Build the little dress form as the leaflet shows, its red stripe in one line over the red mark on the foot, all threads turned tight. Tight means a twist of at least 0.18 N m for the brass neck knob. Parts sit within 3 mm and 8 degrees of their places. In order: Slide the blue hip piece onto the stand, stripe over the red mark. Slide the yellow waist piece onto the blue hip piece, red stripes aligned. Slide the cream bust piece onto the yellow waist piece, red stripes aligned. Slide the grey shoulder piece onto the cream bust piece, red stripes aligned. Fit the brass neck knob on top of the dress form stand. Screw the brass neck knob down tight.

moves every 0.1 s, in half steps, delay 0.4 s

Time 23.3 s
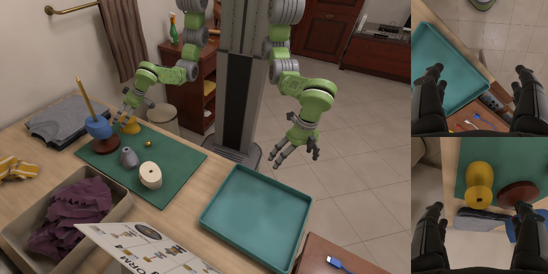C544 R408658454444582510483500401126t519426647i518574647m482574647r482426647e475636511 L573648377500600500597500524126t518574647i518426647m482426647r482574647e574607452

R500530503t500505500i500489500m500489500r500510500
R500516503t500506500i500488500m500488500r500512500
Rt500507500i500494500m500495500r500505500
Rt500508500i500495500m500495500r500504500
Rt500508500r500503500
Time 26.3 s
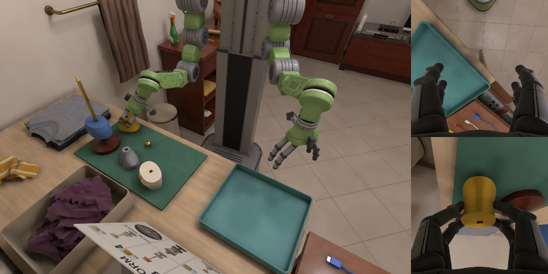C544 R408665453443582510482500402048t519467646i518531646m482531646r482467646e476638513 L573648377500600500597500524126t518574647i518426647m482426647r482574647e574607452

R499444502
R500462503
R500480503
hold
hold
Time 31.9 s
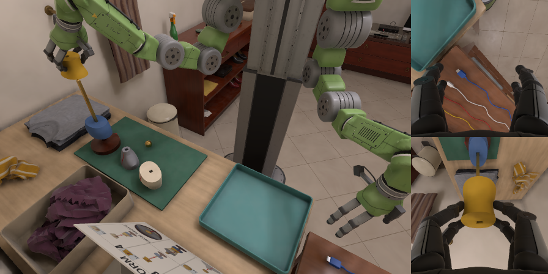C544 R388582426452582532445500416047t519467646i518531646m482531646r482467646e466581440 L602648321500600500597500524126t518574647i518426647m482426647r482574647e603607395

R503522500e506514502
R503526503
R503538503e510524506
R502556501
R502570501
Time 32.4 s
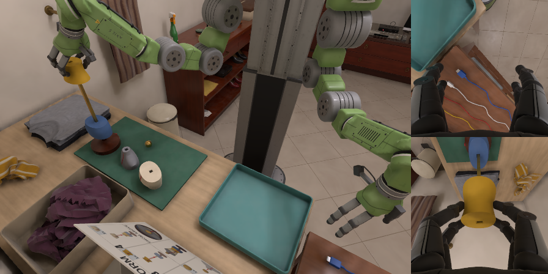C544 R388588427453583531445499417047t519467646i518531646m482531646r482467646e467584442 L602648321500600500597500524126t518574647i518426647m482426647r482574647e603607395

R502580501
R502584501
R502584501
R502584504
R503580503
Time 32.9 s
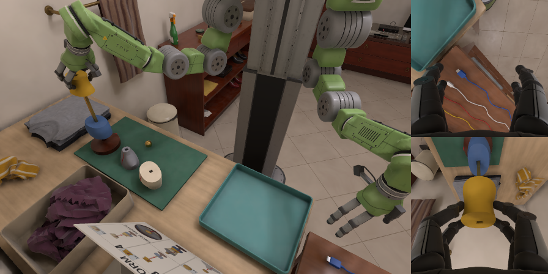C544 R388601427453583531445499417047t519467646i518531646m482531646r482467646e469594443 L602648321500600500597500524126t518574647i518426647m482426647r482574647e603607395

R502572501
R502560501
R502542501
R502526501
R503510503
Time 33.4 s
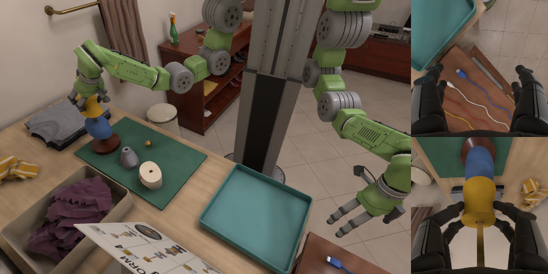C544 R388627427453583531445500417047t519467646i518531646m482531646r482467646e474612446 L602648321500600500597500524126t518574647i518426647m482426647r482574647e603607395

R503502503
hold
hold
R502498501t500507499i500489498m500489498r500511499
R502496501t500501500i500499500m500499500r500501500
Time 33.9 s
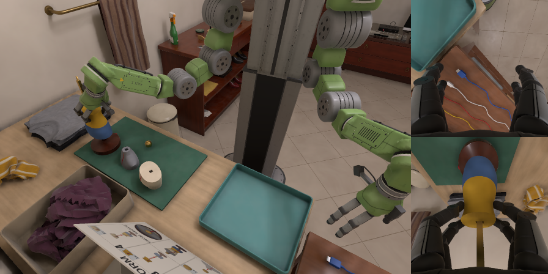C544 R388635427453583531445499417047t519467646i518531646m482531646r482467646e475616447 L602648321500600500597500524126t518574647i518426647m482426647r482574647e603607395

R503496500t500499500i500501500m500501500r500499500
R506492500t500499500i500501500m500501500r500499500
R512480495t500498500i500502500m500502500r500499500
R520466489t500497500i500502500m500502500r500498500
R531460479500504500500t500492500i500509500m500510500r500492500
R543466468500506500500t500487500i500514500m500514500r500487500
R552488455500510500500t500484500i500518500m500517500r500484500e520480477 Le500502497
R557514443500516500500t500483500i500518500m500517500r500483500
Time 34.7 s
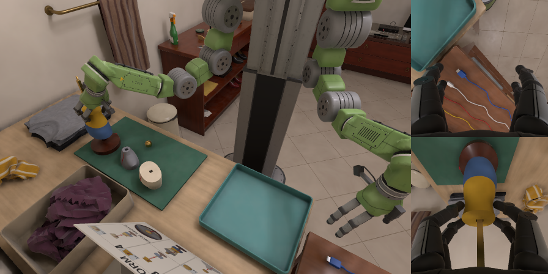C544 R389633426453583531445499417052t519465647i518533646m482534647r482463647e476614446 L602648321500600500597500524126t518574647i518426647m482426647r482574647e603607395

R558536439500520500500t500489500r500489500
R558548436502522501500
R559550435501522498500
R562548434500522500500
R563546436500522500500i500501500
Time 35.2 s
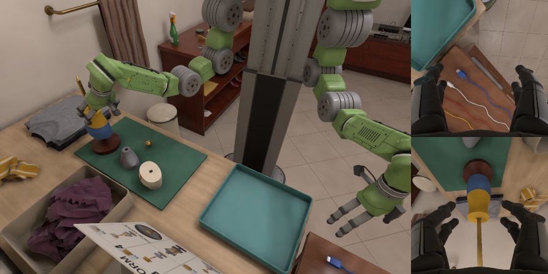C544 R402630414456582535437499422095t519444647i518555647m482555647r482444647e481611440 L602648321500600500597500524126t518574647i518426647m482426647r482574647e603608395

R565544437500522500500
R565542437498522499500
R567538437498520499500
R573524439498520499500
R577514444498518499500
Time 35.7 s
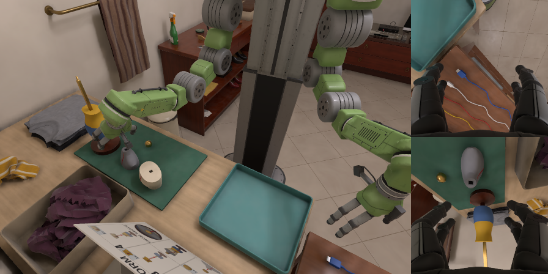C544 R418642398463582544423500436102t519441647i518558647m482558647r482441647e484611431 L602648321500600500597500524126t518574647i518426647m482426647r482574647e603608395

R573512458498514499500
R562518471498510499500
R537526484
R514528496
R503520503
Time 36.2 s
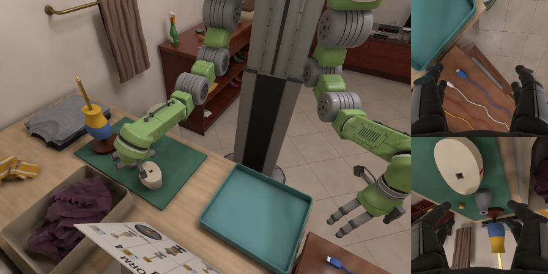C544 R439652380473581551411500454102t519441647i518559647m482558647r482441647e489602417 L602648321500600500597500524126t518574647i518426647m482426647r482574647e603608395

hold
hold
hold
hold
hold
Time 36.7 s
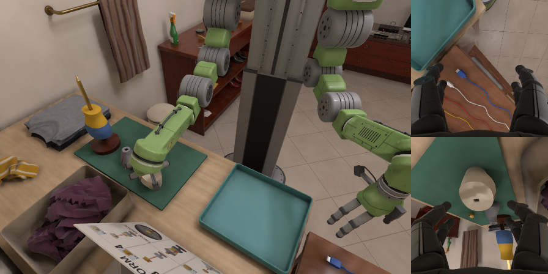C544 R447657376475582552410500456102t519441647i518559647m482558647r482441647e491605416 L602648321500600500597500524126t518574647i518426647m482426647r482574647e603608395

R499498504
R500498506
hold
hold
hold
R500510503t499505500i500496500m500497500r500503500
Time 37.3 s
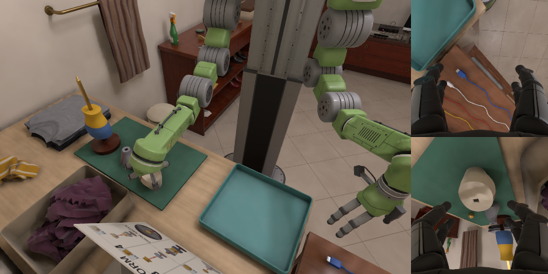C544 R446657377475582552410500456102t519441647i518559647m482558647r482441647e491605416 L602648321500600500597500524126t518574647i518426647m482426647r482574647e603608395

R500522503500502500500
R500528503t500504500i500496500m500496500r500503500e498512496
R500530503t500502500i500496500m500496500r500503500e500510497
R502532504r500503500
R502532504t500498500i500499500m500500499r500500499
R500526503499500502500t500503500i500493500m500494500r500506500
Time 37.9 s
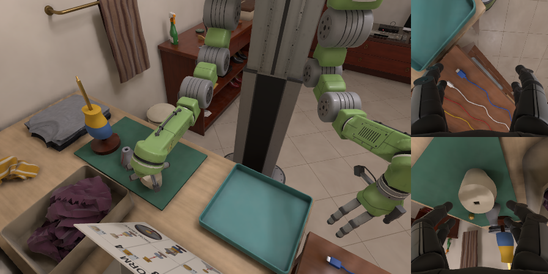C544 R447660377475582552410500457096t518444647i518556647m482557647r482443647e491607416 L602648321500600500597500524126t518574647i518426647m482426647r482574647e603608395

R500520503t500501500i500499500m500499500r500501500
R500510503t500504500i500495500m500494500r500506500
Rt500500499i500503500m500502500r500499500
Rt500500499
Rt500499500r500498500
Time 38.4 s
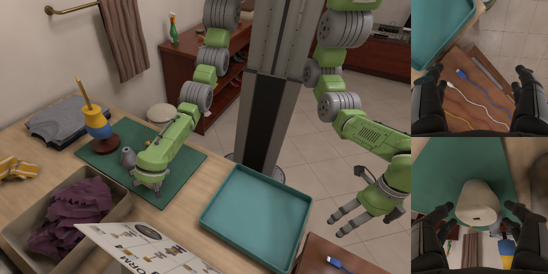C544 R446669377475582552410500457090t518446647i518552647m482552647r482446647e491611416 L602648321500600500597500524126t518574647i518426647m482426647r482574647e603608395

R500500503t500503501i500497500m500497500r500503500
Rt500506501i500495500m500496500r500504500
Rt500506500m500496500r500504500
Rt500503500i500495500m500495500r500504500
Ri500495500r500505500
Rt500501500i500495500m500495500
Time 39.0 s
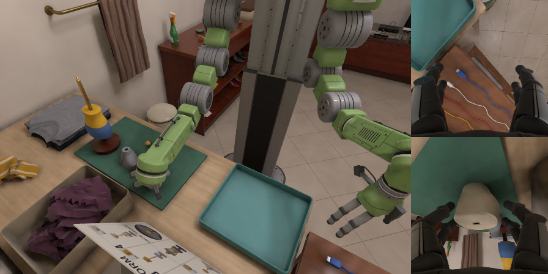C544 R446671377475582552410500457085t518450647i518550647m482550647r482449647e491612416 L602648321500600500597500524126t518574647i518426647m482426647r482574647e603608395

Rt500502500i500495500m500495500r500505500
Rt500503500i500495500m500495500r500505500
Rt500504500i500495500m500495500r500505500
Rt500501500i500498500m500498500r500502500
Rt500506499i500490499m500490499r500510499
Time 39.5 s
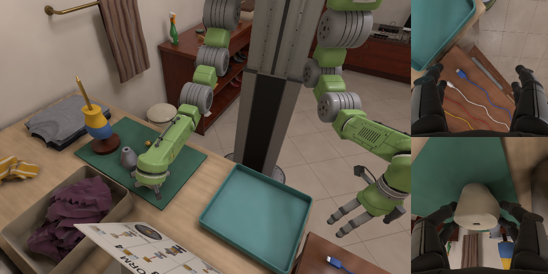C544 R446670377475582552410499457074t518454647i518544647m482545647r482455647e491612416 L602648321500600500597500524126t518574647i518426647m482426647r482574647e603608395

Rt500511499i500482498m500482498r500518498
R500494503t500515498i500478496m500478496r500523496
R502480501
R507464498
R520460489
R536466476
R554478465
R565490455
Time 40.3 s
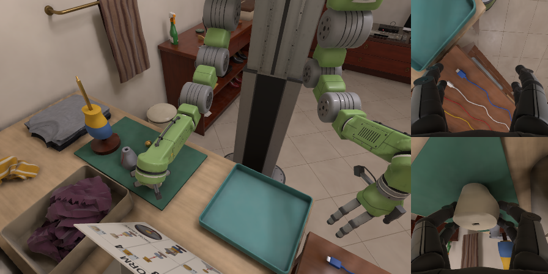C544 R447668377475582552410499457067t518457646i518540647m482540647r482459647e491610416 L602648321500600500597500524126t518574647i518426647m482426647r482574647e603608395

R555498463
R538498477
R518498492
hold
hold
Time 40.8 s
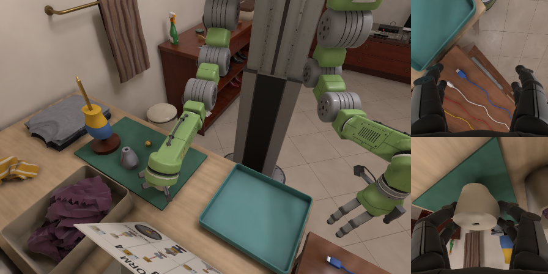C544 R459662368475582552410499457067t518457646i518540647m482540647r482459647e497604409 L602648321500600500597500524126t518574647i518426647m482426647r482574647e603608395

hold
L500498503
R502490504e500490497 L500492503e500492497
R502478504e500478497 L500480503e500480497
R500466503e498466496 L500466503e500468497
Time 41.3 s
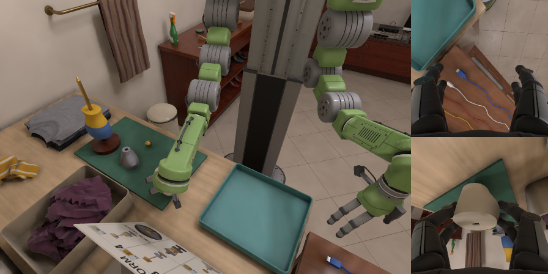C544 R463662365475582552410499457067t518457646i518540647m482540647r482459647e498604408 L602648321500600500597500524126t518574647i518426647m482426647r482574647e603608395

R499456504e498458496 L499456504e498460496
R500444506e498450499 L499446504e498452496
R500446506e498450499 L500448503e498452496
R502452504e498454496 L500452503e498454496
R500452503e498454496 L499452502e498454496
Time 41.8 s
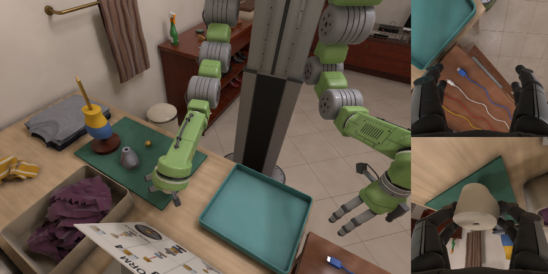C544 R463658365475582552410500457067t518457646i518540647m482540647r482459647e497599407 L602644321500600500597500524126t518574647i518426647m482426647r482574647e603604395

R500452503e498454496 L499454502e498456496
R499456504e498458496 L500458503e500458497
R500458506e498460496 L500460503e500460497
R502456504e498458496 L499458504e500460497
R500456503e498458496 L499456504e500460497
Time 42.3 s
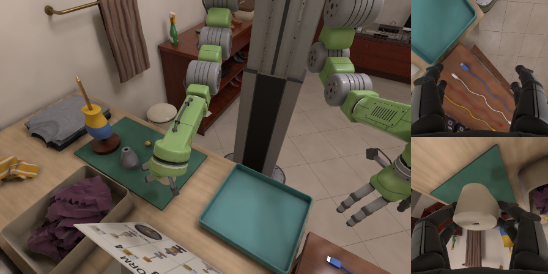C544 R463643365475582552410499457067t518457646i518540647m482540647r482459647e498584408 L602629321500600500597500524126t518574647i518426647m482426647r482574647e603588395

R500458503e498460496 L500458503e500462497
R499460504e498460496 L500460503e498462496
R500462506e500462497 L500462503e500462497
R502468504e498466496 L500470503e498466499
R502482504e500478497 L499484504e498480499
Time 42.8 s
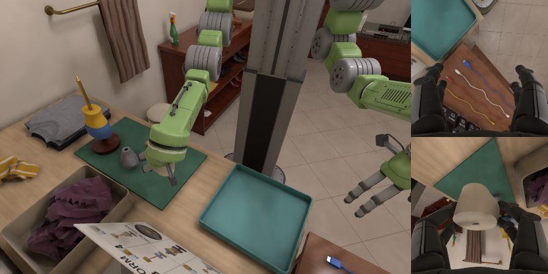C544 R463633365475582552410500457067t518457646i518540647m482540647r482459647e498575408 L602619321500600500597500524126t518574647i518426647m482426647r482574647e603579395

Re498494496 Le500496497
Re498498499 Le500500497
hold
L500496503
hold
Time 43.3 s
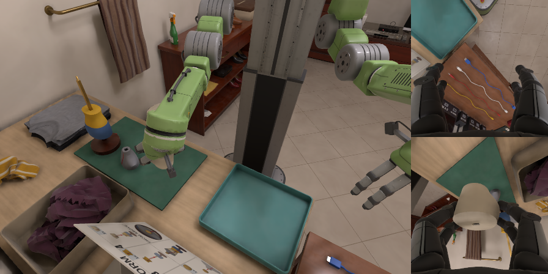C544 R463625365475582552410499457067t518457646i518540647m482540647r482459647e498566408 L602611321500600500597500524126t518574647i518426647m482426647r482574647e603570395

L500496503 B498497500
B495488500
B491477500
B486466500
B481456500
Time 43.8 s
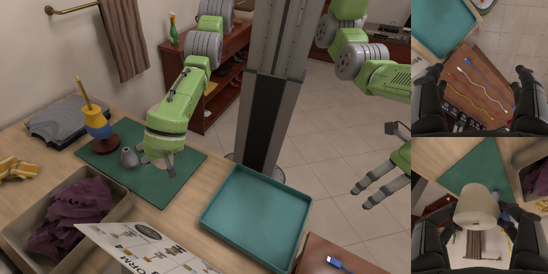C544 R463625365475582552410499457067t518457646i518540647m482540647r482459647e498566408 L602611321500600500597500524126t518574647i518426647m482426647r482574647e603570395

B478448500
B477444500
B477443500
B477444500
B478447500
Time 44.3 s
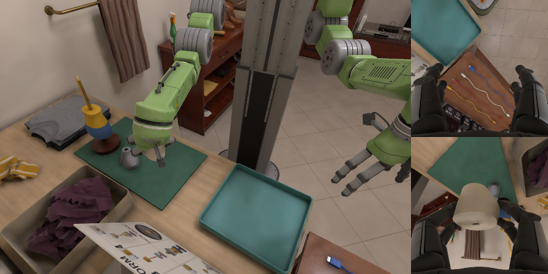C544 R453626376475581552410499457067t518457646i518540647m482540647r482459647e487566420 L592612331499600500597500524126t518574647i518426647m482426647r482574647e593570407

B481453500
B484462500
B488472500
B493483500
R508496497
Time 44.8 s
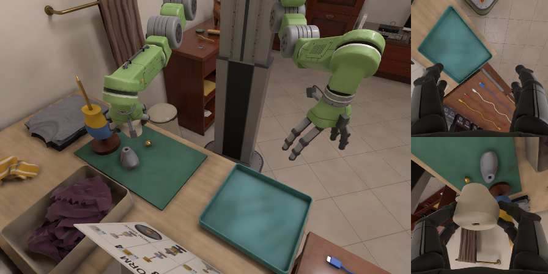C544 R430625402475582552410500457067t518457646i518540647m482540647r482459647e465566444 L569611357500600500597500524126t518574647i518426647m482426647r482574647e571570432

hold
hold
hold
hold
hold
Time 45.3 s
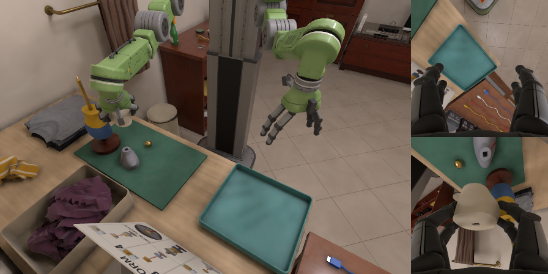C544 R420625413475582552410500457067t518457646i518540647m482540647r482459647e455566454 L559611368500600499597500524126t518574647i518426647m482426647r482574647e561570442

hold
hold
hold
hold
R502492504500490500500
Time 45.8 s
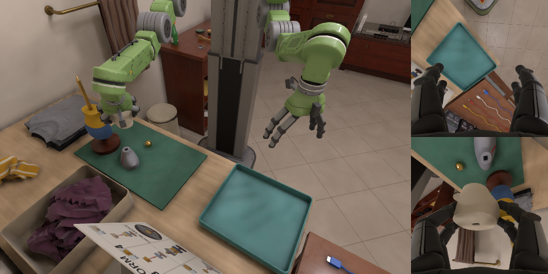C544 R421625412475582552410499457067t518457646i518540647m482540647r482459647e455566455 L560611367500600500597500524126t518574647i518426647m482426647r482574647e561570442

R498486511500478500500
R494478516500466500500
R493472518500454500500
R493468520500444500500
R493466520502442501500
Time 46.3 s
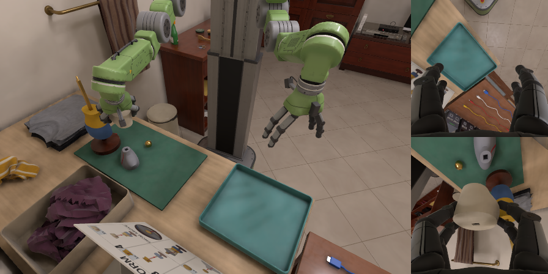C544 R421624412472582551412500452067t518457646i518540647m482540647r482459647e457567457 L560611367500600500597500524126t518574647i518426647m482426647r482574647e561570442

R492466519502440501500
R490468518502440501500
R489468519502442501500
R487468521502442501500
R487468521500440500500
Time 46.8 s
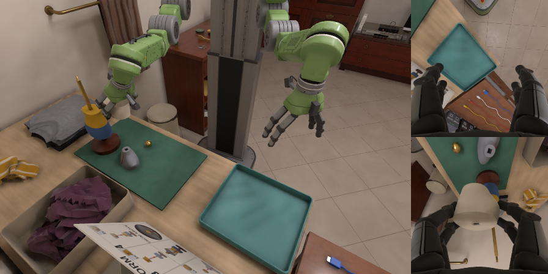C544 R418617416452582531444499417067t518457646i518540647m482540647r482459647e463575474 L560611368500600500597500524126t518574647i518426647m482426647r482574647e561570442

R489466522500440500500e505516565
R490466521502442501500e505510562
R489468519502442501500e503510558
R487468518500440500500e501510554
R486468520500440500500e501506548
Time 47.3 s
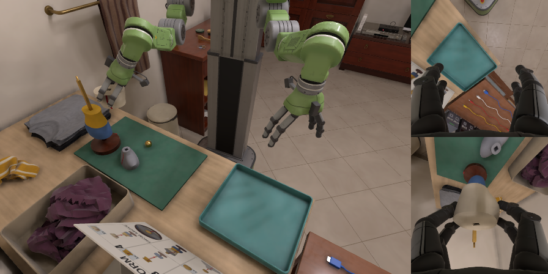C544 R415608420442582500500499400067t518457646i518540647m482540647r482459647e466583493 L560611368500600500597500524126t518574647i518426647m482426647r482574647e561570442

R486468520500442500500e500502540
R486466520500442500500e497498531
R487466521500440500500e495494522
R486466520500440500500e491488513 Le498502499
R486468517499440502500
